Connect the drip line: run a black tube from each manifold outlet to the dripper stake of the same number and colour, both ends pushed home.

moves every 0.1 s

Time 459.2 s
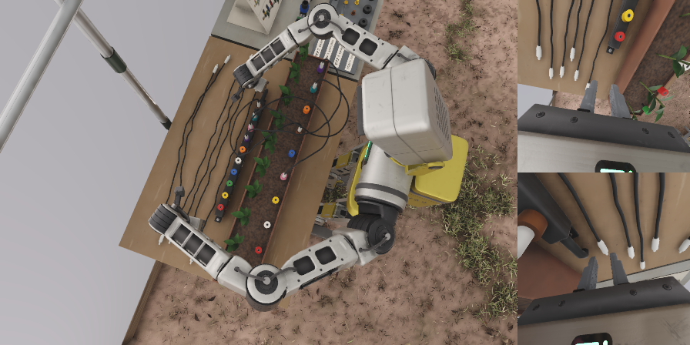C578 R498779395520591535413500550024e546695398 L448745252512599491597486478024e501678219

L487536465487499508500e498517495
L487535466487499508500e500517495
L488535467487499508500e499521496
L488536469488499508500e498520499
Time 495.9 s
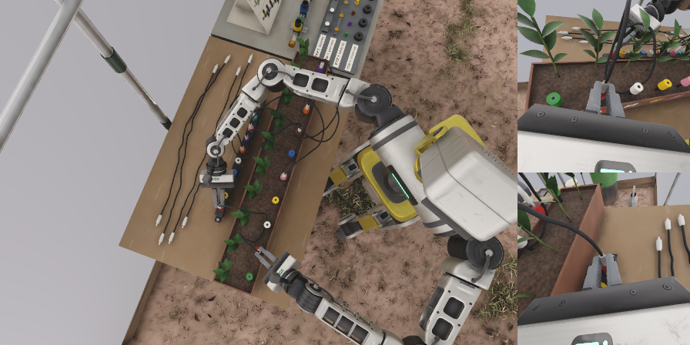C578 R463768271501557418400500499011e510710365 L498752234437556553564500577011e595705173

R500518501503500500500 L500518500499500498500
R500527501505500499500e497503490 L501527499497500496500
R500527501506500499500e497502491 L501528498497500495500
R500526501 L501529498
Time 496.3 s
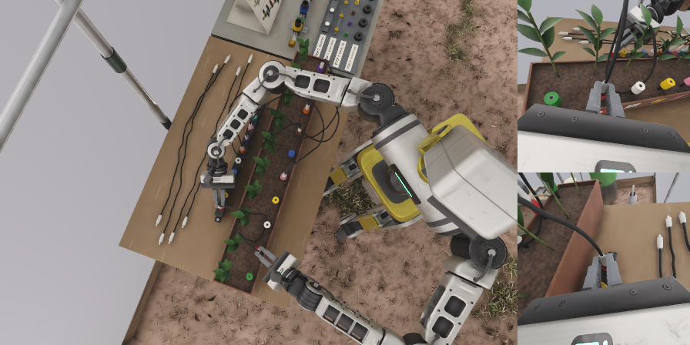C578 R463770272500557418400500500011e509711363 L498754235436555553564501577011e594706174

R500525501 L501529498497500493500
hold
hold
R500523501 L501523498
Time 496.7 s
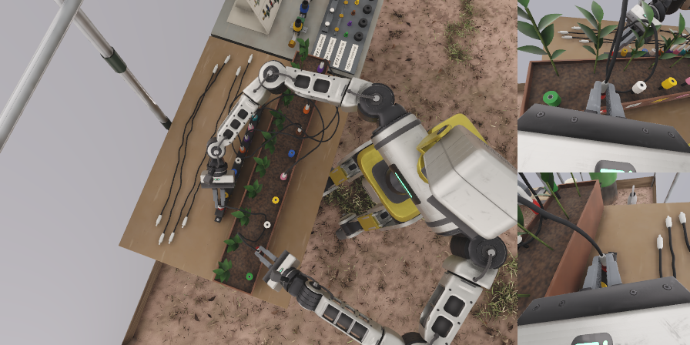C578 R463770272500557418400500500011e510712363 L498755235436556552564501577011e594707174

R500512500503500498500 L501511498499501495500
R500501500501500498500 L500499498501501498500
R500499500501500499500 L501496498
hold
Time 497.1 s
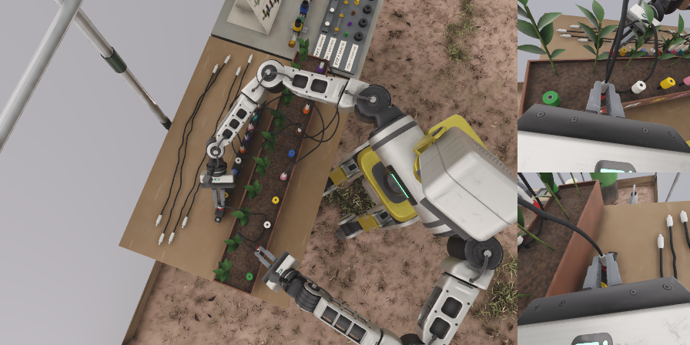C578 R463770272501557418400501500011e510711364 L498755235437556554565499576011e595707173

hold
R500498500 L501495498
hold
L501500500
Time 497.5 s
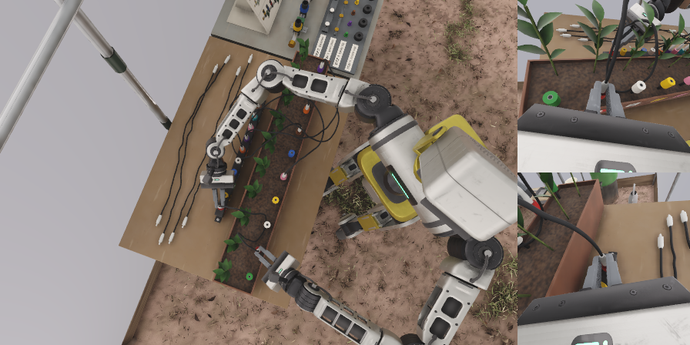C578 R463770272501558418400501500011e510711364 L497755235437557554564499576011e595707173

hold
hold
hold
R500498500499500500513 L501500500500500500513
hold
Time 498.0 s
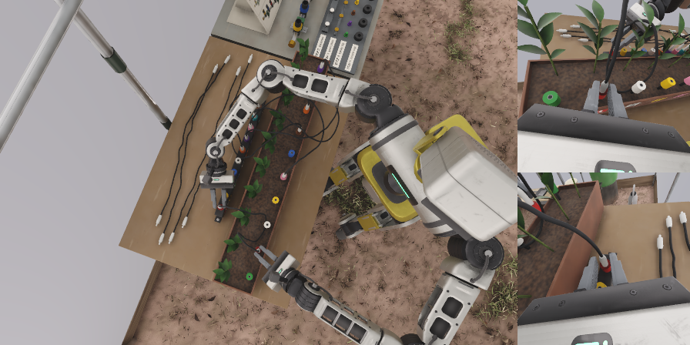C578 R463769271501557418400501500024e510711364 L498755235437556553564499577024e595707173

hold
hold
hold
hold
R500500501 L500498499
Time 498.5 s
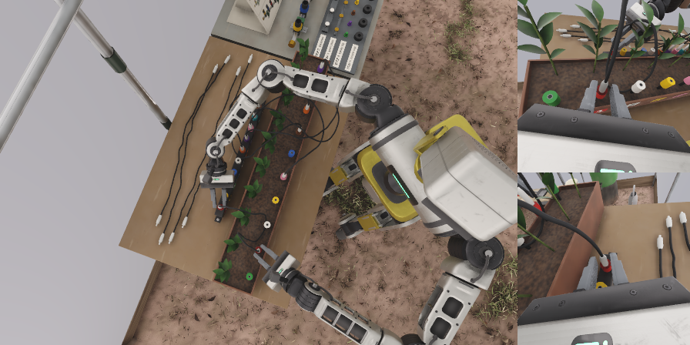C578 R463770272501557418400501500024e510711364 L498755235437556553564499577024e595707173

R500497503 L502493497
R500492505 L505487495
R500485508501500501500 L508481493499500499500
R501476510504499501500 L510475490497499497500
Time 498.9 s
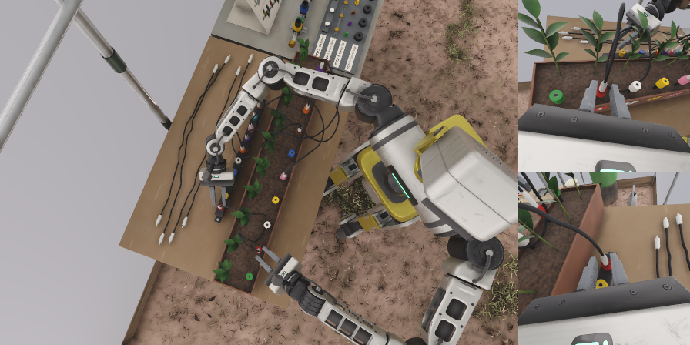C578 R463766274501558418400501500024e511708367 L500749232437557553564500577024e597703171

R500467510507497502500 L513468487494499494500
R500459509510495502500 L515462484491499492500
R501453507513494503500 L515457483489499490500
R501450505515494504500 L515456482488499488500
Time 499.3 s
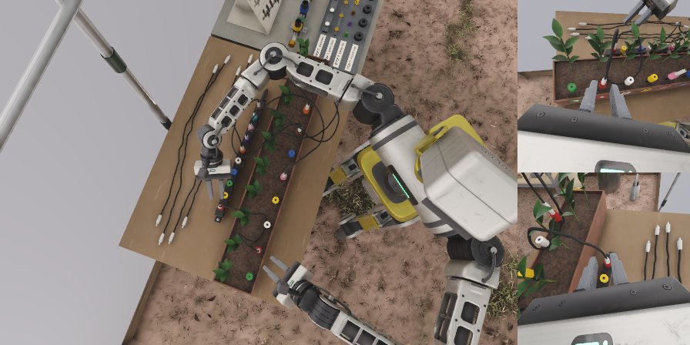C578 R464748278503569428400497493024e510697369 L506733226443570544563502578024e601689169

R500449504516494505500 L517459479487499488500
R501450503516493505500e495468485 L519466474487499490500
R501451503516493505500 L521476467488500492500e513478500
R501454502516493505500 L523486461489501493500e519485497
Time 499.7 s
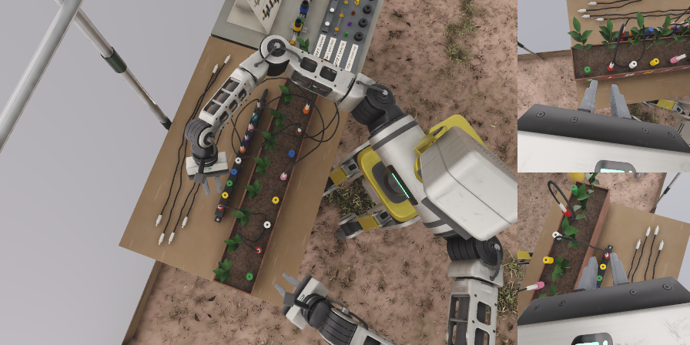C578 R464726279503585447402493482024e509683364 L514718214455585528563508578024e605677170

R502461499514493505500 L524493457490501495500
R503472498511494505500 L525498455490501496500
R503483498507496504500 L526499454489501496500
R502491499504497502500 L526498456490501496500
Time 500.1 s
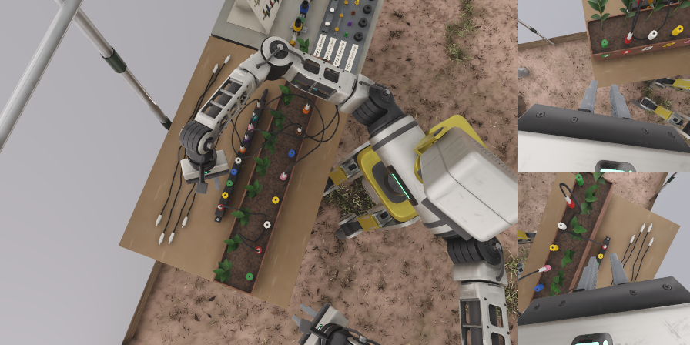C578 R465713279501593462404490472024e508675356 L525716194461591515565516575024e616675167

L523498460491501496500
R500500499 L519499466492500497500
L513499476494500498500
L508500486e507497500
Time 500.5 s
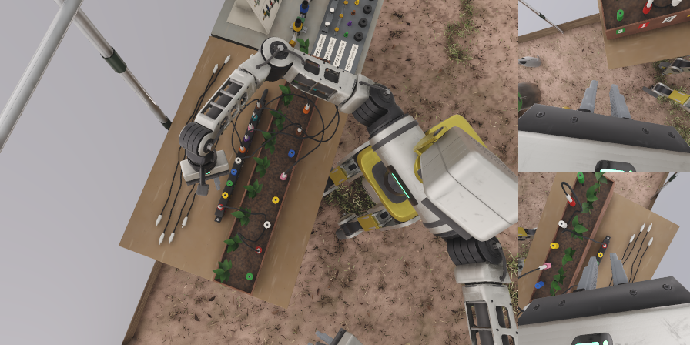C578 R465712279501593464405490471024e508674355 L534715180465594505566521572024e623676166

L503500494499500499500
hold
hold
hold
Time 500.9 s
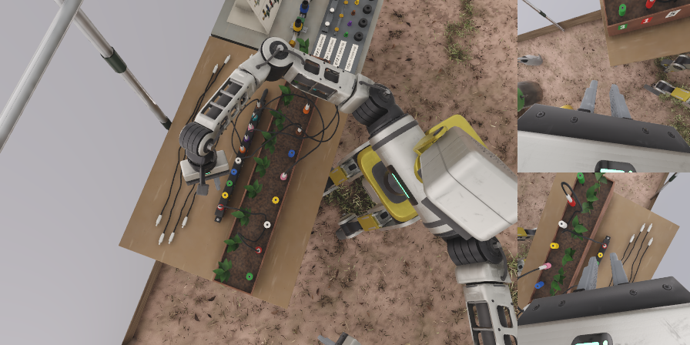C578 R465712279501593464405490471024e508674355 L535715178466594504566521572024e624675166

B500500498
B500500492
B500500482
B500500471
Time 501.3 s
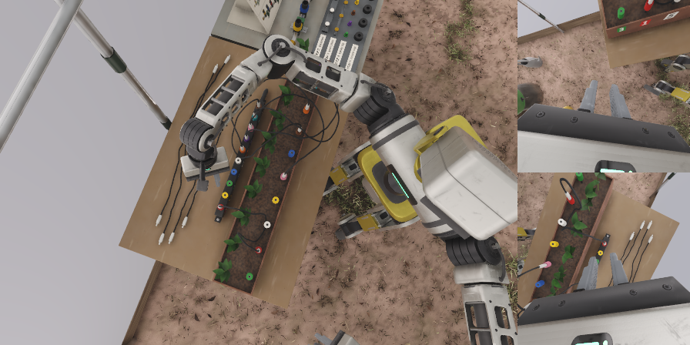C578 R465712283500593464404490473024e509674358 L532715180466594505568521570024e621675166

R499500501 L499500501 B500500461
B500500452
R500500501 B500500444
L500500501 B500500437
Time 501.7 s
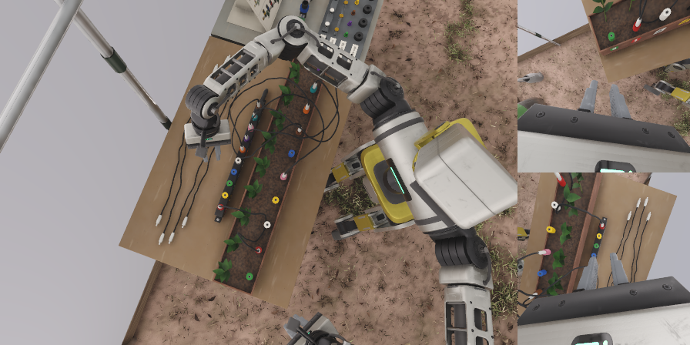C578 R465712304495593464401490487024e520674372 L516715193467594510577521560024e602675166

R500500501 B500500431
R500500501 B500500427
B500500424
L500500500 B500500422
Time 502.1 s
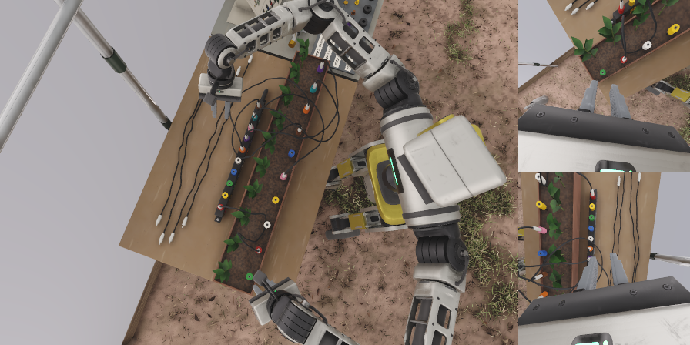C578 R472712338487593466401490510024e540674392 L497715218470594517589521541024e574675172

B500500422
B500500425
L500500500 B500500428
B500500432
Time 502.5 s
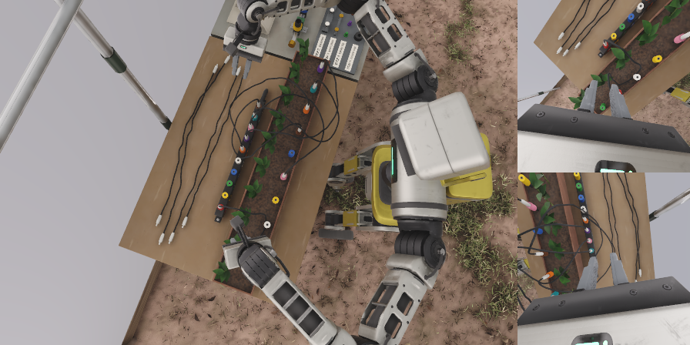C578 R486712370479593470406490532024e566674406 L483715247475594523596521519024e548675185

B500500438
B500500445
B500500453
R500500499 L500500499 B500500463
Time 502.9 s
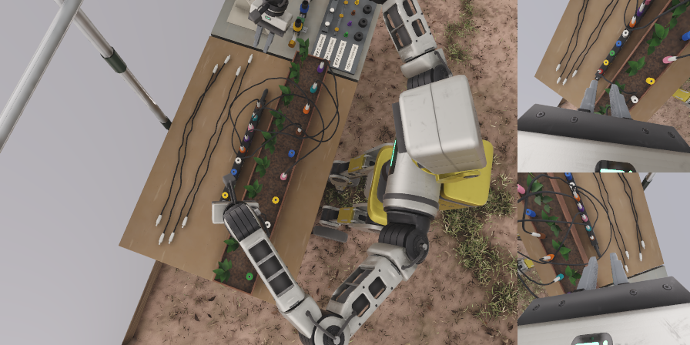C578 R502712391474593474413490548024e586674413 L477715271479594527598521502024e530675198

B500500473
R499500499 B500500483
R499500498 L500500498 B501500493
R499500499 B510500499
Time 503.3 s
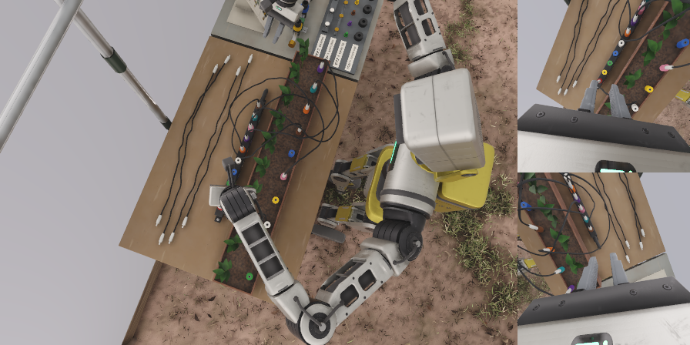C578 R508712397473593475416490553024e593674414 L476715279481594528598521496024e525675203

B524500501
L498501501500500500500 B538500500
L497502502 B543500500
B539500500
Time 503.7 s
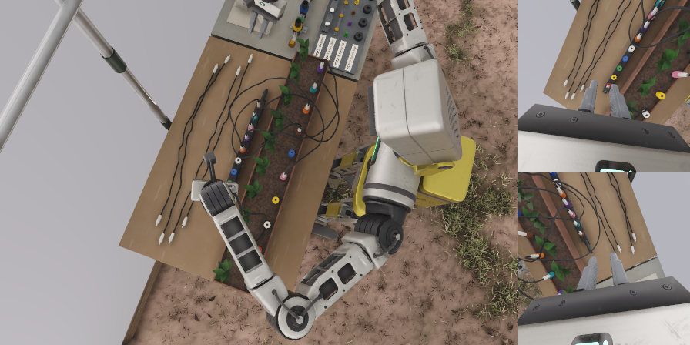C578 R493712402473593475416490553024e579674419 L462715283480594528598521497024e512675207

B526500500
hold
R503498499
hold
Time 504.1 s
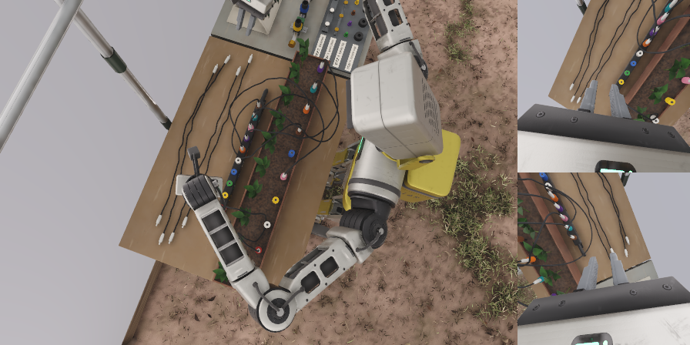C578 R487712404473593475416490553024e573674421 L456715285480594528598521497024e505675210

hold
hold
hold
hold
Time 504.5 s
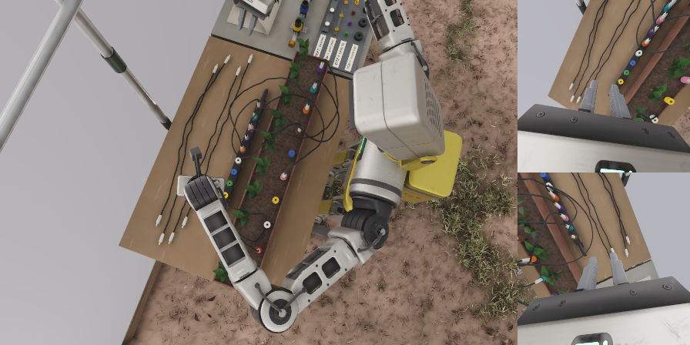C578 R488712404473593475416490553024e573674421 L457715285480594528598521497024e505675209

R500505503503500498500 L495501496498500500500
R499513508506500496500 L487503492495499500500
R498522512509500494500 L478506485491499500500
R497529516513499492500 L470508479487499500500
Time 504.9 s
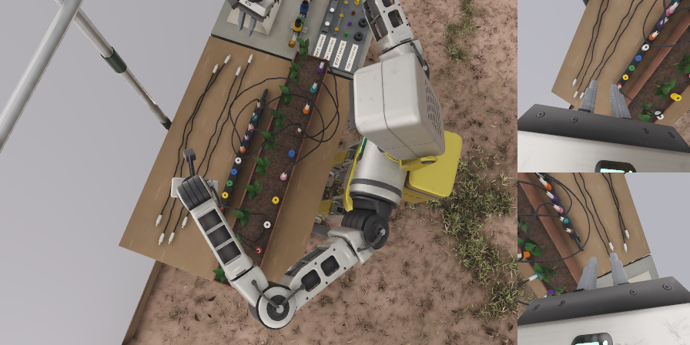C578 R487717407478596483415490552024e571674420 L451716281480596521598521496024e504675212

R497534517515499490500 L465511475485500499500
R498536516516499490500 L463515472484502498500
R500538515516498490500 L464520472483503498500
R501538515516497490500 L469525474483504498500
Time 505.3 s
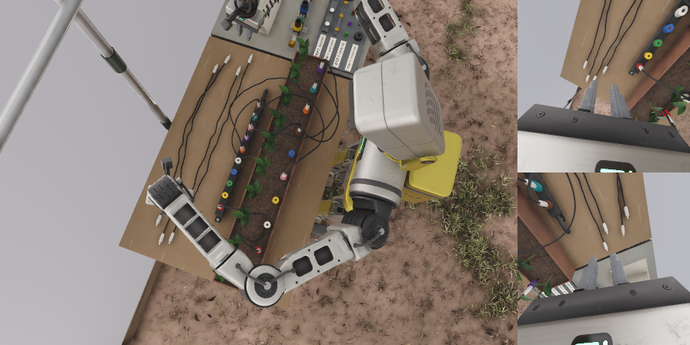C578 R487733414494600506413491548024e562677416 L435723270483598498598517489024e498675223

R503541514516496489500 L477532480484505498500
R503543514516496490500 L484539485484505499500
R503543514516496490500e480514486 L492545490484505500500
R504543514516496490500e477515483 L498549493484505500500
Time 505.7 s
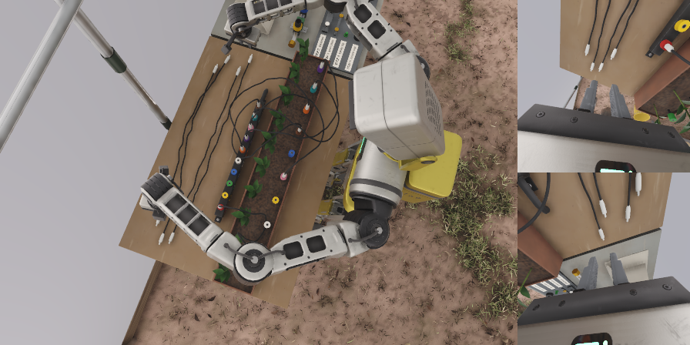C578 R488752420509595530409495541024e553683410 L428739263484596475597510478024e493681232

R503542514516496491500 L500551495484506500500
R503541513515496492500e482529485 L501552495484505500500e493520522
R502539510512497493500e486532487 L501551496486504500500
R502535507508498495500e489529487 L501547496488504500500
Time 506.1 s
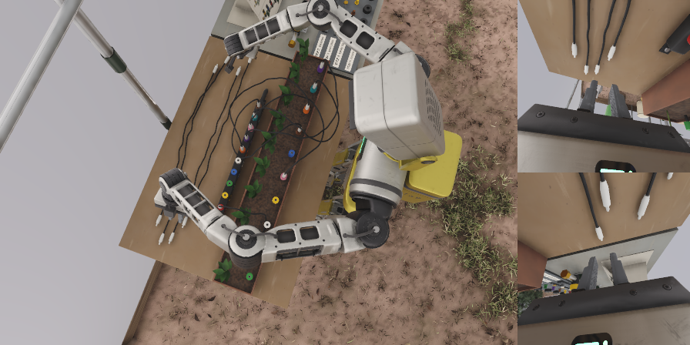C578 R489770426518584551406499535024e545694403 L428762260482587454595504469024e490691242

R501526504504499498500 L501541497491503500500
R501517501 L500533499494502500500
R500509500 L500523500497501500500
R500504500 L500514500499501500500
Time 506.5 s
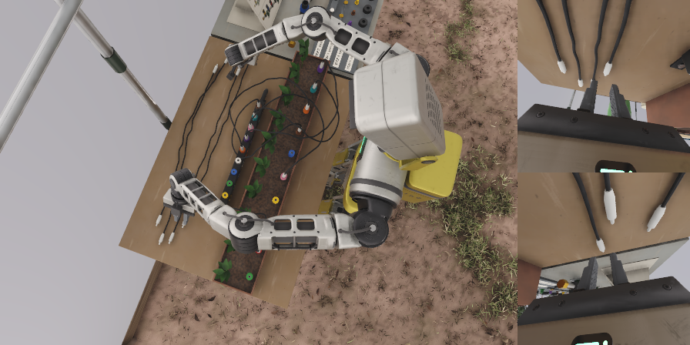C578 R490779427520582554406500534024e543700401 L428777260480582446594500466024e490700249

L500506499
L501503500
hold
L500500500
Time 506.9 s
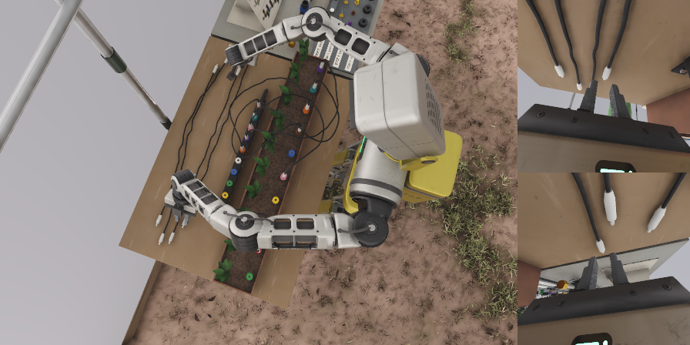C578 R490779427519582554406500534024e543701401 L428779259480582446594500465024e490701249

hold
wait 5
R500502500 L501502500
R500505500 L501505500
R500509500 L501509500
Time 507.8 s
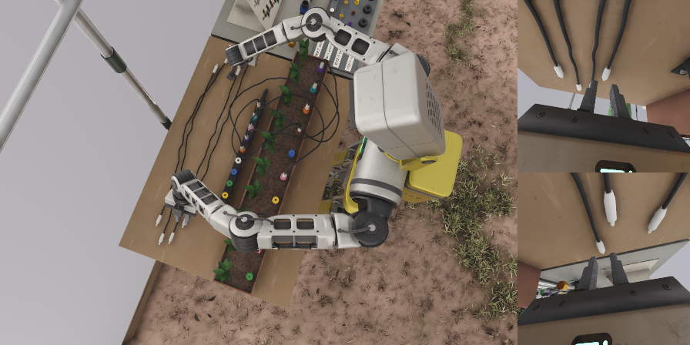C578 R490780427519582554406500534024e543701400 L429780259480582446594500465024e490702249

R501512500 L501511500
R501513500501500499500 L502513500
R501512500 L502513500
R501510499 L501510500
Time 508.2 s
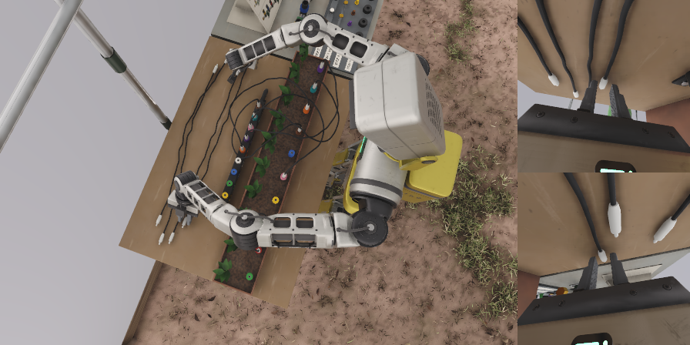C578 R490785427520581554406500534024e542705398 L429785259480582446594500465024e491705251

R500506500 L500506500
R500503500
hold
hold
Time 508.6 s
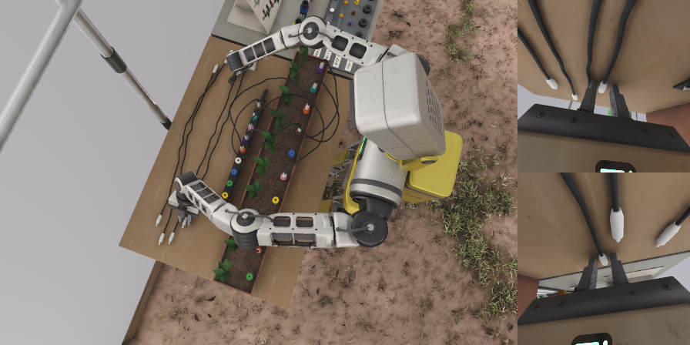C578 R490787427520581555406500534024e542706398 L429787259480582446594500465024e491706251

R500501500499500500476 L501501500500500500476
hold
hold
L499501500
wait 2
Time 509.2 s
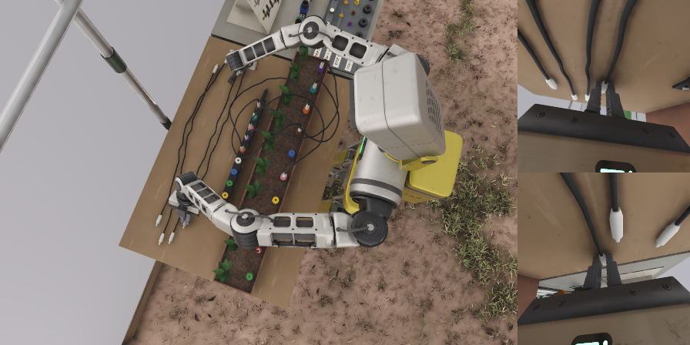C578 R490787427520582554406500534011e542706398 L430787259480582446594500465010e491706251

L499500500
R500500500 L499499500
R500496500 L499495500
R499490500 L499488501
R496479500 L500477503
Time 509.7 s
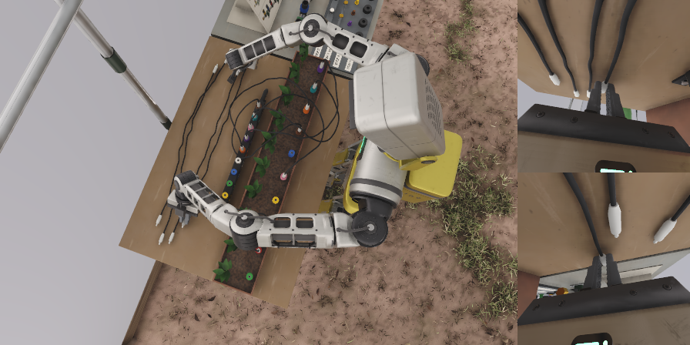C578 R490784427520582554406500534011e542705399 L429783260480582446594500465010e490705251

R494469499 L500467507
R495461498 L501459509501499500500
R498456496499499499500 L502452509503498500500
R506454493498497497500 L502448506506497500500
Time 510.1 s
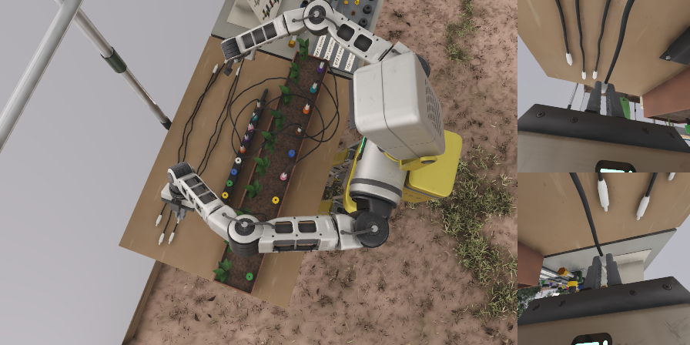C578 R488766425520582553406501533011e543695402 L430764263481584449594502467010e490694247

R515455490496496495500 L501447504509496500500
R522457490495495494500 L500446501511494501500
R527459489495494493500 L500446500513493501500
R530459488494494493500 L500447499514493501500
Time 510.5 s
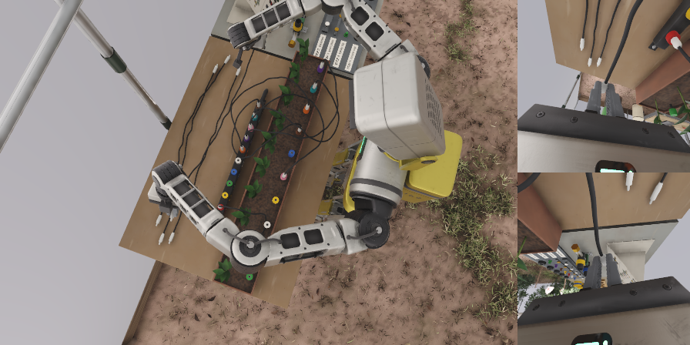C578 R498747420523584549404512524011e552681409 L430740264483592463597508477010e492681238

R531459487494494493500 L501448499514494501500
R531460488493494493500e525476511 L507451502514494501500
R530461488493494493500 L516456505514494501500e512480479
R527464488491496496500 L525462508514495502500
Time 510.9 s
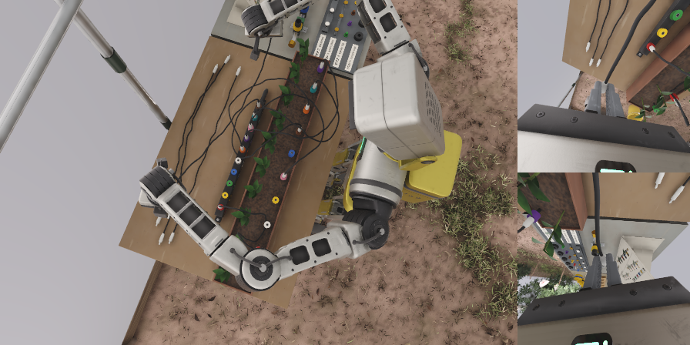C578 R512729415526587543403522513011e563671415 L435719265484597483598514488010e497673229

R523469489489498499500 L535469512514496502500
R519475490486500501500 L541473515514496502500
R515479490484502503500 L543474516514496502500
R513481491483504505500 L542476515514497501500
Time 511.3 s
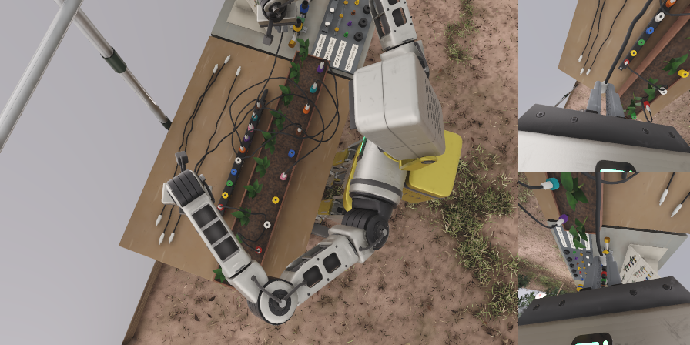C578 R520718410522595523403521509011e574668419 L453707272480598503598520497010e504669215

R512482491483504505500 L539478514513497501500
R512483491483504505500 L531482512510498501500
R512483491483504506500 L521488508507499501500
R513482491482504506500 L512494505504499500500
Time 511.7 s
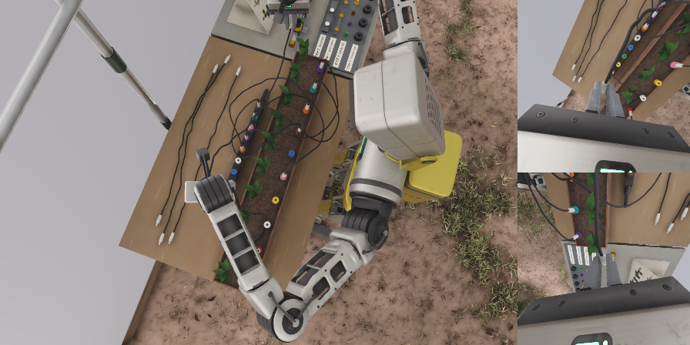C578 R525710406514599496402514510011e585670424 L465700276478596516598522502010e509669207

R513482491482504505500 L505498502
R512483492483504505500
R512483491483504506500
R512483491483503506500
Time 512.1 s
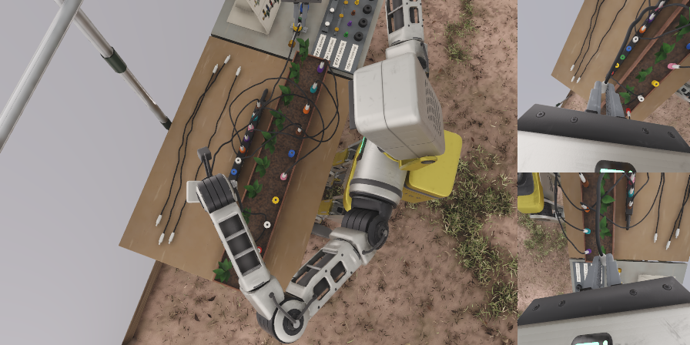C578 R531702402504595469401508513010e595674427 L466699276479596516598521503010e510669207

R511484492485503505500
R508488494488503504500
R506492496491502502500
R504495498495501501500
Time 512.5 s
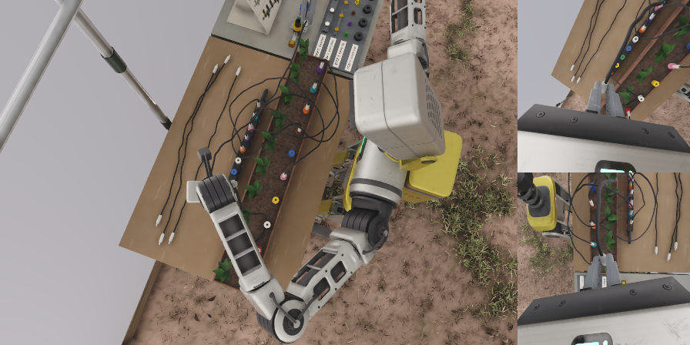C578 R534698400498589454401506515010e601678428 L466699276479596516598521503010e510669207

hold
hold
hold
B499500503
B497500511
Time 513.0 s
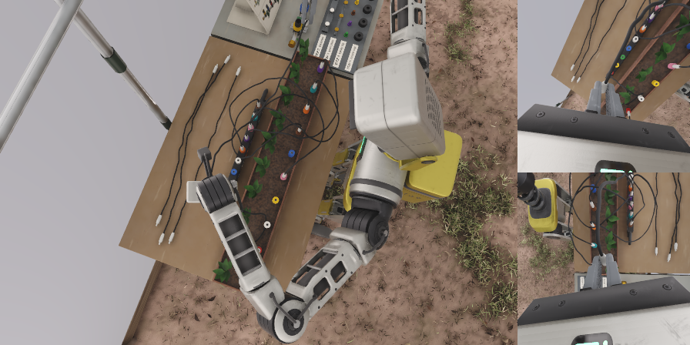C578 R534697400498588453401505515010e601678428 L466699276479596516598521503010e510669207

B493500523
R500500499 L500500498 B490500536
R500500498 B487499547
R499500498500499500500 B485499556
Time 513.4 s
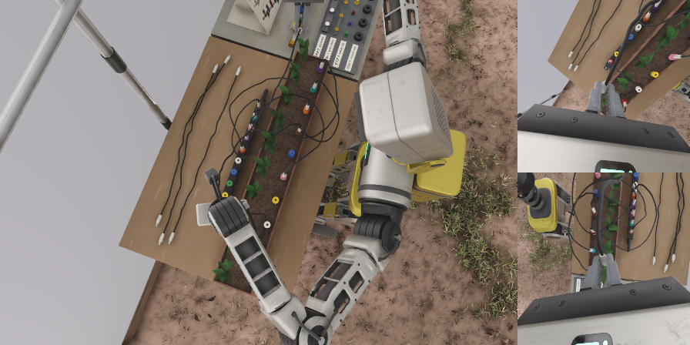C578 R528697392503589454400506505010e592678427 L473699261477596513597521513010e524669197

L501500500 B482499564
B481499570
L501499499 B480499573
B480499575
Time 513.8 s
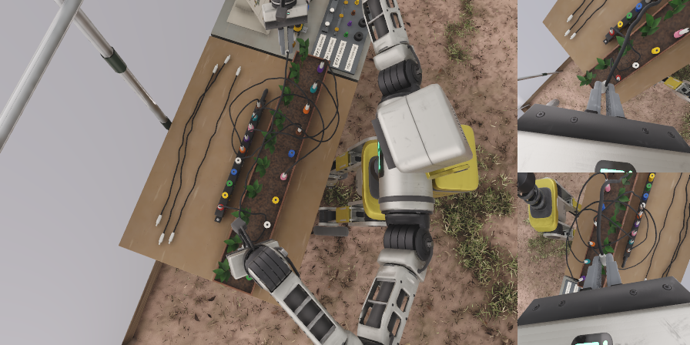C578 R518697373513588455402506483010e573678421 L492699234475596508592521533010e555669182

B480498575
B480498572
B481499567
B484499561
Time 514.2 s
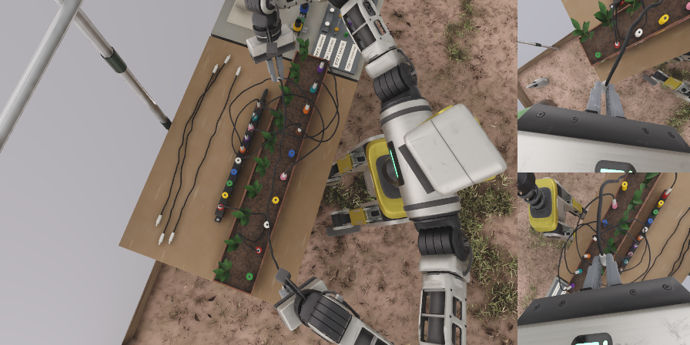C578 R512697352523588459408506461010e555678411 L517699211473596503582521553010e590669174

B486499553
R499500501 B488500543
B491500532
B495500520
